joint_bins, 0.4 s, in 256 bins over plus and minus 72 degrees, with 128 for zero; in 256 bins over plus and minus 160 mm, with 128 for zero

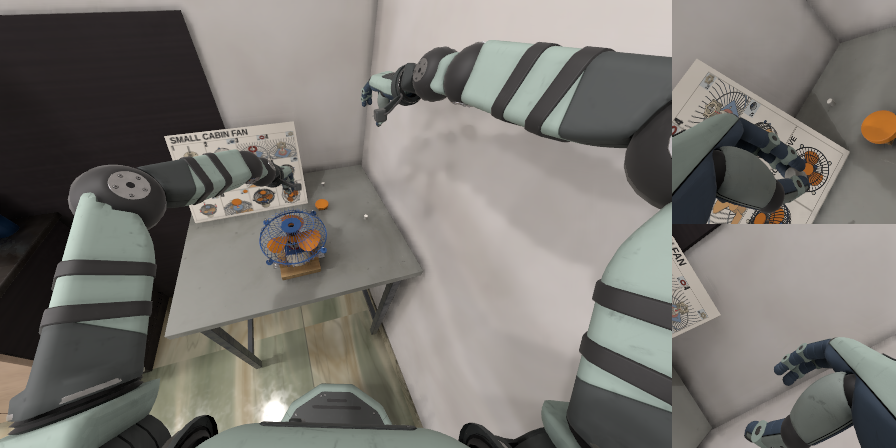R joints 148 6 22 75 2 -13 -26, 685 -73 400, 46 9 -88, 78 44 45, 48, tips 13 8 105, 20 69 105, 5 69 105, -9 34 55. L joints 115 18 39 68 25 0 -32, 713 169 137, 17 -5 -98, -98 7 -17, 5, tips 13 -29 104, 20 -43 105, 5 -48 105, -8 -36 47. Torso joints 691. Base. Camera 134 2 621, 66 1 -75, 2 -100 0

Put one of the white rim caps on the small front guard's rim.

128 128 128 128 128 128 128 154 128 128 128 128 128 128 128 128 128 128 128 128 154 146 124 158 132 123 123 0 127 127 127 128 128 128 128 129 127 128 128 128 128 128 128 128
